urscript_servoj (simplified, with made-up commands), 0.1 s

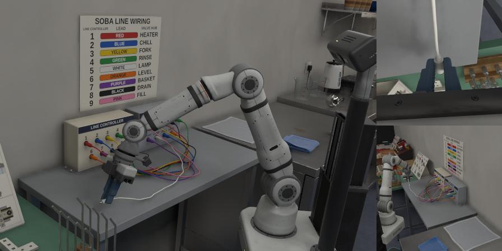R joints -11 21 102 21 37 -46, 629 156 54, 31 28 -91, -67 74 0, 13. Torso joints 370. Base. Camera 436 1271 681, -3 -95 -32, -100 0 9
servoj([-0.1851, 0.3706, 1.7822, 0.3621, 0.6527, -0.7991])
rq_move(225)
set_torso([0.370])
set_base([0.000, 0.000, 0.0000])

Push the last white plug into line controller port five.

servoj([-0.1452, 0.2775, 1.7958, 0.2675, 0.6947, -0.5953])
rq_move(255)
set_base([0.000, 0.000, 0.0005])
